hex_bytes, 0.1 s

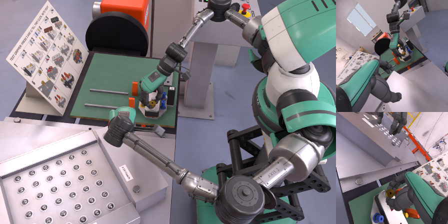R 0 860 851, 1 100 0, -86 1 -51, 18, tips 14 27 124, 24 60 126, 7 59 126, -10 40 58, -21 40 53. L -67 773 637, -1 98 21, 2 21 -98, 67, tips 15 -6 125, 24 -88 126, 6 -88 125, -10 -40 66, -21 -39 59. Base. Camera 951, 5 73 68, 100 -7 0

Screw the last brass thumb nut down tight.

7FB7F08007F27F8AC3F898158008008008008008008008008018087EF7FA80E7EB8008008008008008004BA800800800800800800800800800800800800800800800800800800
